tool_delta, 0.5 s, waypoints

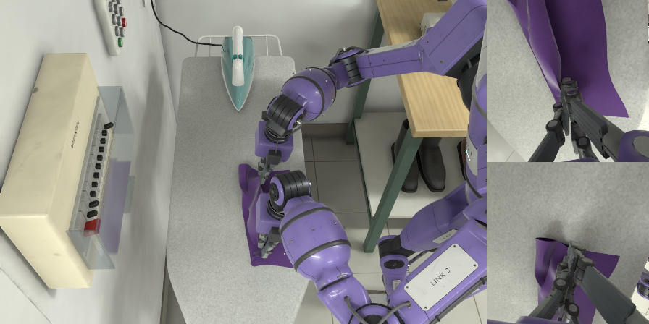R 42 1157 821, -20 98 1, 98 20 -2, 0. L 42 1157 601, -20 98 0, 98 20 -2, 0. Camera 2072, -1 81 59, 100 1 0

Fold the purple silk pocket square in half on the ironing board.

R499500502477500500500 L499500502477501500500
